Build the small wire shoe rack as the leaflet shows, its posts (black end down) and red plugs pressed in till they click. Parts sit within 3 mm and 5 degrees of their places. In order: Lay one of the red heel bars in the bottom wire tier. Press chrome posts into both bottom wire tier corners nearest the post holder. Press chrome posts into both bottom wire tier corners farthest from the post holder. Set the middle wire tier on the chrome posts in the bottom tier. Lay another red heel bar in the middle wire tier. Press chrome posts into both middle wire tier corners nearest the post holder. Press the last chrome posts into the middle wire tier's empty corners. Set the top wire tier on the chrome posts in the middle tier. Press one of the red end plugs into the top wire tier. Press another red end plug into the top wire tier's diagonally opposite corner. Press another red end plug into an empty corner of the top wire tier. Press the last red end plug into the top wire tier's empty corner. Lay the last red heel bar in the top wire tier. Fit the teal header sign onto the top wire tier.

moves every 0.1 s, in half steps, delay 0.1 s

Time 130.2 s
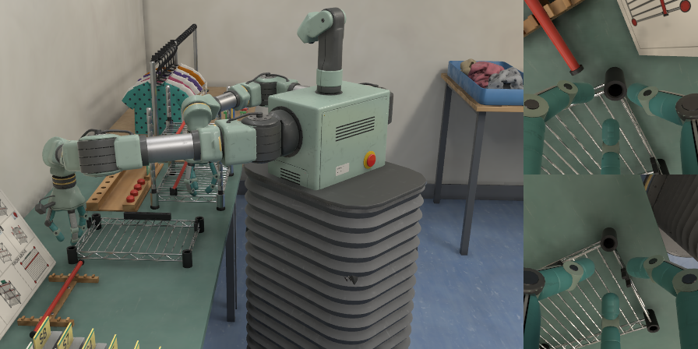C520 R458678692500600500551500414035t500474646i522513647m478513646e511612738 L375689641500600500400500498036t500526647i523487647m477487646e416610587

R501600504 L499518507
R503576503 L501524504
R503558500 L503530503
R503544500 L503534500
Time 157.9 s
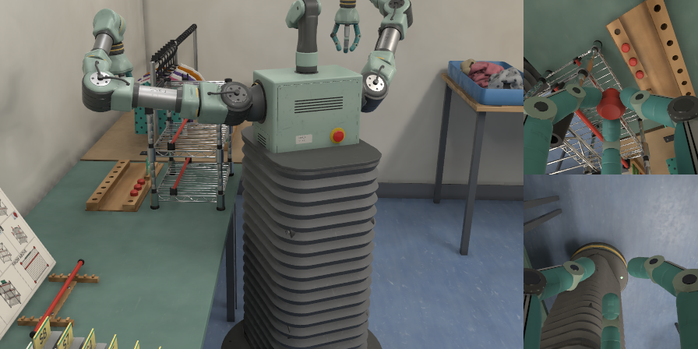C520 R582595855500600500582500443036t500474647i522513647m477513647e618557798 L396615736509600503401509505021t500518646i516491646m482491646e396592674

L529426503
L558412511
L591422520499500502500e516426528
L613446525
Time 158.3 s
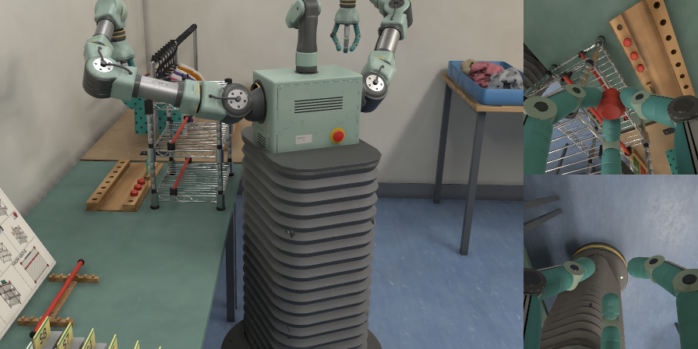C520 R582595855500600500582500443036t500474647i522513647m477513647e618557798 L399605737509600503400509504021t500518646i516491646m482491646e397584675

L609474523
L590490518t500488494i489507494m513509493e502484538
L554496509t500486494i487509493m515511492e502490522
L527498503t500485493i486509492m516511491
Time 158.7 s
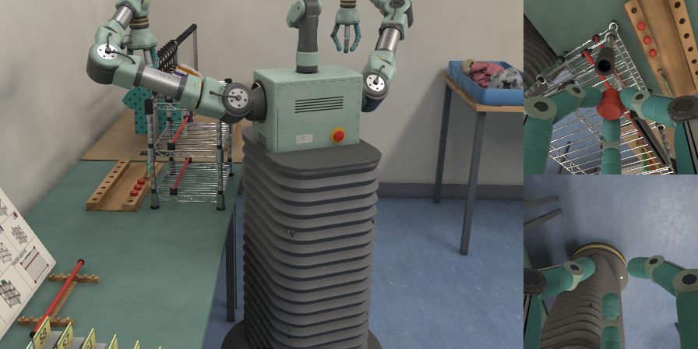C520 R582595855500600500582500443036t500474647i522513647m477513647e618557798 L417599741508600502400508504021t500518646i516491646m482491646e399576682

hold
hold
Lt500489495i490507495m512509494
hold
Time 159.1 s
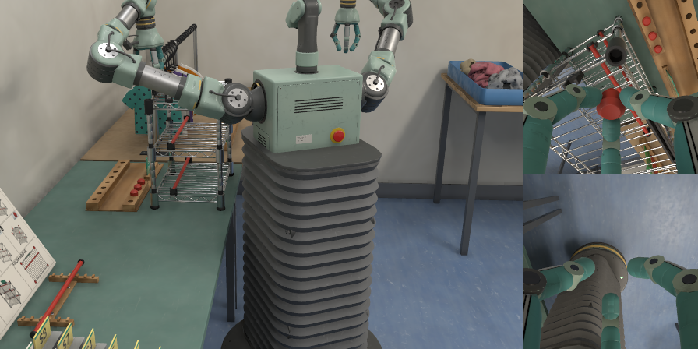C520 R582595855500600500582500443036t500474647i522513647m477513647e618557798 L419599741508600502400508504021t500518646i516491646m482491646e399576682

L498504495
L491518485500500504500
L485532474501500509500
L479542467499500513500
L481542468500500511500
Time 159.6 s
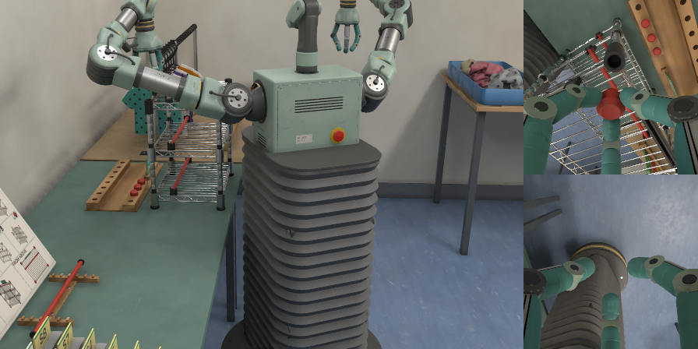C520 R582595855500600500582500443036t500474647i522513647m477513647e618557798 L417602739506600502400506504021t500518646i516491646m482491646e398580679

L489534480
L496526490
L500520496
L501514498
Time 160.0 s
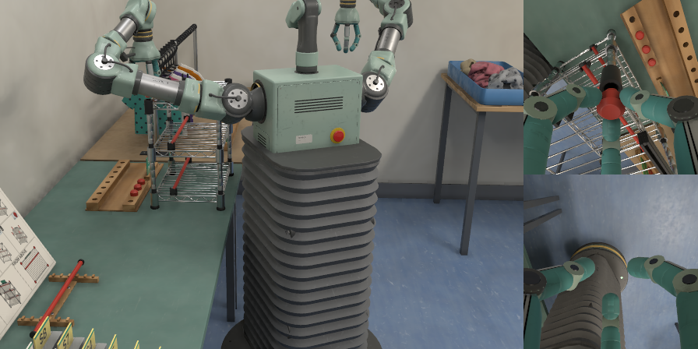C520 R582595855500600500582500443036t500474647i522513647m477513647e618557798 L415608736502600502400502505021t500518646i516491646m482491646e397584676

hold
hold
hold
hold
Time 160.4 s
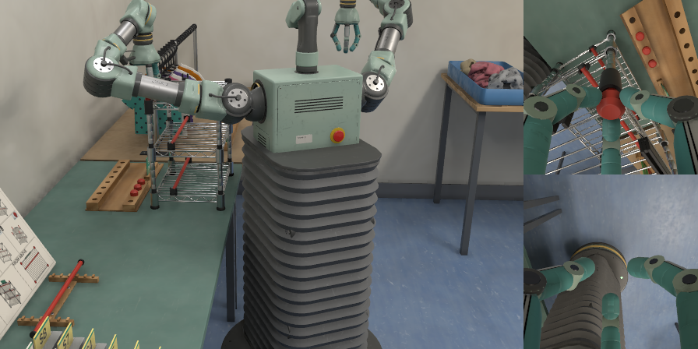C520 R582595855500600500582500443036t500474647i522513647m477513647e618557798 L415610736502600502400502504021t500518646i516491646m482491646e397585676

hold
L501500498
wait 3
L501502498t500482491i483511490m519514488
L501512498t500474484i473517480m529519478
L502520496t500473483i471518478m531520476
L502524496
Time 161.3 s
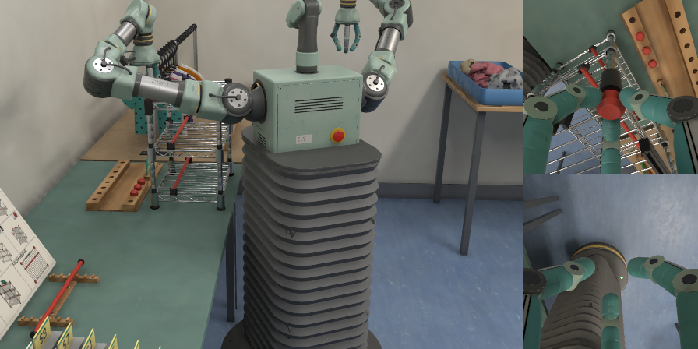C520 R582595855500600500582500443036t500474647i522513647m477513647e618557798 L415611736502600502400502505020t500517646i515491645m483491646e396586675

L501524498
L501524498t499472482i470519477m532521474
L501526498t499469478i466521472m536523469
Lt500467476i462522464m540522464
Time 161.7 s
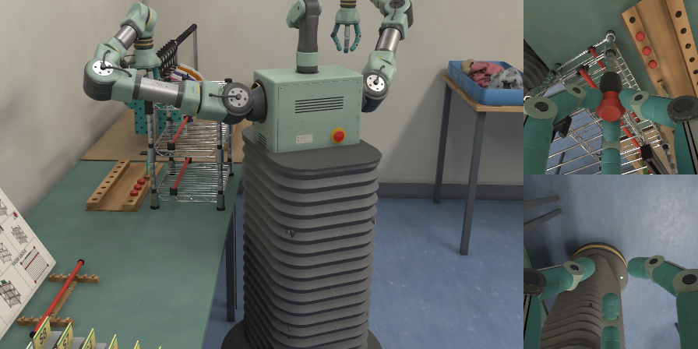C520 R582595855500600500582500443036t500474647i522513647m477513647e618557798 L415613736502600503400501504019t500517645i515492645m483491645e396587675

L499522497t500465475i461522462m541522462
hold
hold
L499516497t500471481i466519472m535520472
